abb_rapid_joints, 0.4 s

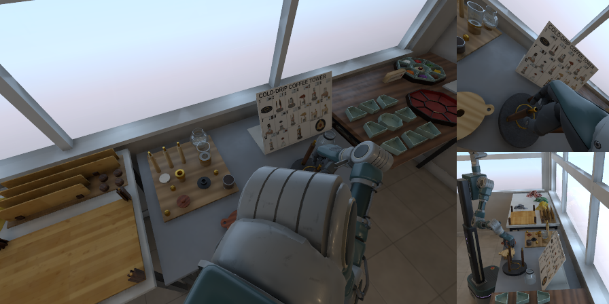R joints -27 4 97 101 53 -80 -45, -14 -586 171, 0 0 -100, 73 -68 0, 17, tips 15 24 124, 15 69 126, 7 43 74, -10 40 66, -21 39 60. Torso joints 810. Base. Head -61 53. Camera 84 -70 804, 29 -53 -80, -88 -48 0
MoveAbsJ [-26.6,4.3,97.2,101.4,53.1,-80.4,-44.6], vmax, fine, tool0;
g_MoveTo 16.9;
Set_thumb [15.2,24.3,124.1];
Set_index [15.4,69.0,125.6];
Set_middle [6.7,43.4,73.7];
Set_ring [-9.7,40.3,65.9];
Set_little [-21.1,39.4,59.9];
Set_torso [810.1];
Set_base [0.0,0.0,0.0];
Set_head [-61.3,52.8];

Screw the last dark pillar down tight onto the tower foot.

MoveAbsJ [-29.0,6.1,98.9,105.7,54.9,-85.0,-40.0], vmax, fine, tool0;
g_MoveTo 16.8;
Set_thumb [15.5,24.6,124.1];
Set_index [15.3,69.2,125.6];
Set_ring [-9.7,39.9,66.3];
Set_little [-21.4,39.4,59.4];
Set_head [-61.2,52.8];
